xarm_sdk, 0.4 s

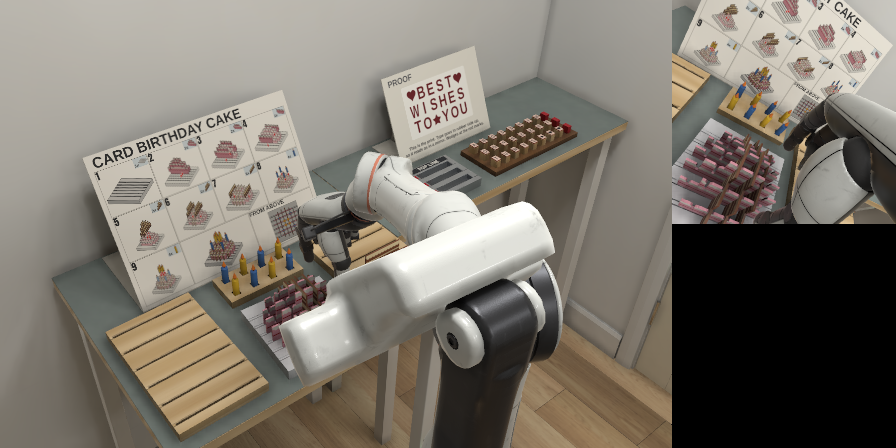R 541 -154 116, -1 1 -100, 99 -11 -1, 62, tips 21 10 177, 21 123 178, 9 62 105, -14 57 90, -31 55 82. Base. Camera -234 387 973, 63 -46 -62, -59 -81 0
arm.set_servo_cartesian([540.5, -154.2, 116.2, -179.6, -0.6, 83.7])
arm.set_gripper_position(384)
arm.move_thumb(21.0, 9.7, 176.8)
arm.move_index(21.4, 123.1, 178.2)
arm.move_middle(9.1, 62.1, 105.2)
arm.move_ring(-13.9, 57.4, 90.4)
arm.move_little(-30.7, 55.4, 82.3)
base.move(0.0, 0.0, 0.0)

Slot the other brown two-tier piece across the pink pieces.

arm.set_servo_cartesian([546.8, -184.9, 122.6, -178.5, 1.2, 67.6])
arm.set_gripper_position(401)
arm.move_thumb(21.0, 8.0, 176.7)
arm.move_index(21.4, 124.5, 178.2)
arm.move_middle(9.1, 62.1, 105.3)
arm.move_ring(-13.9, 57.4, 93.9)
arm.move_little(-29.7, 55.5, 84.8)
